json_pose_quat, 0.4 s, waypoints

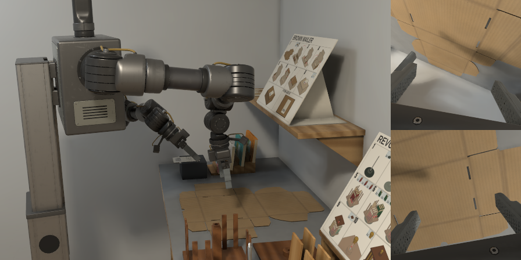R 487 -68 137, 13 -3 -99, -20 -98 0, 110. L 444 120 170, 62 -36 -69, 27 93 -25, 110. Base. Camera -111 -1597 711, 30 93 -23, 95 -31 -3
{"right": {"position": [0.487, -0.068, 0.137], "rotation": [0.006, 0.993, -0.101, 0.068], "gripper": 0.110}, "left": {"position": [0.444, 0.120, 0.170], "rotation": [0.355, 0.081, 0.916, -0.166], "gripper": 0.110}, "base": [0.000, 0.000, 0.000]}

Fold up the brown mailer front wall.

{"right": {"position": [0.488, -0.068, 0.137]}, "left": {"position": [0.395, 0.020, 0.164], "rotation": [0.294, 0.405, 0.840, -0.210]}}
